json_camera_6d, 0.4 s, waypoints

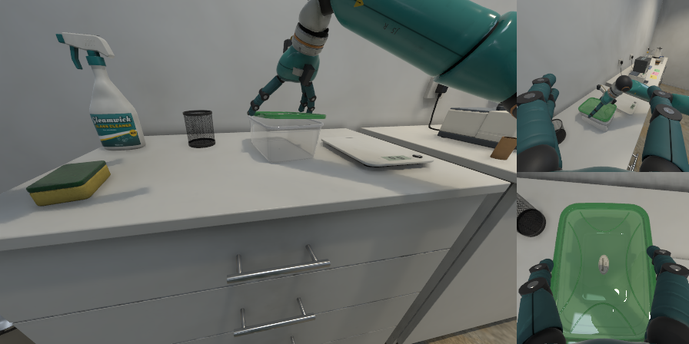R 59 -161 449, -21 51 84, 94 -14 32, 126, tips 0 -81 142, 12 70 148, -12 82 142. L -116 -340 114, 69 -25 68, 72 34 -61, 126, tips 0 75 145, 12 -74 147, -12 -74 147. Camera 158, 0 -90 -44
{"right": {"position": [0.059, -0.161, 0.449], "rotation": [-0.279, -0.850, 0.447, 0.938, -0.141, 0.317], "gripper": 0.126, "thumb": [0.000, -0.081, 0.142], "index": [0.012, 0.070, 0.148], "middle": [-0.012, 0.082, 0.142]}, "left": {"position": [-0.116, -0.340, 0.114], "rotation": [0.074, -0.908, -0.412, 0.716, 0.336, -0.612], "gripper": 0.126, "thumb": [0.000, 0.075, 0.145], "index": [0.012, -0.074, 0.147], "middle": [-0.012, -0.074, 0.147]}}

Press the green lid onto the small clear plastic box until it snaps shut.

{"right": {"position": [0.057, -0.151, 0.450], "rotation": [-0.282, -0.874, 0.395, 0.941, -0.172, 0.292], "gripper": 0.125, "thumb": [0.000, -0.075, 0.145], "index": [0.012, 0.070, 0.148], "middle": [-0.012, 0.075, 0.145]}, "left": {"position": [-0.116, -0.340, 0.114], "rotation": [0.075, -0.908, -0.412, 0.716, 0.336, -0.612], "gripper": 0.126, "thumb": [0.000, 0.075, 0.145], "index": [0.012, -0.074, 0.147], "middle": [-0.012, -0.074, 0.147]}}
